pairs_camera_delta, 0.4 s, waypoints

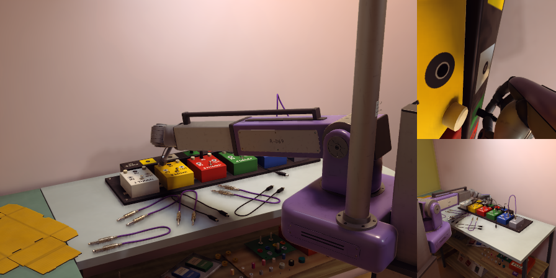R -54 35 2034, 80 30 52, -46 -24 85, 0, tips 15 38 103, 19 56 103, 7 32 70, -8 29 64, -17 31 56. Base. Camera 797, -2 -94 -34

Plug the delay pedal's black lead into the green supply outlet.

position x=+3 y=+2 z=+0 rotation rx=-0.1 ry=+0.2 rz=+0.2 grip=+1 thumb thumb_x=+2 thumb_y=+6 thumb_z=-3 index index_x=+1 index_y=-6 index_z=-3 middle middle_x=+0 middle_y=+0 middle_z=+0 ring ring_x=+0 ring_y=+0 ring_z=-1 little little_x=+1 little_y=+0 little_z=+1 | base forward=+0 left=+0 turn_left=+0.0
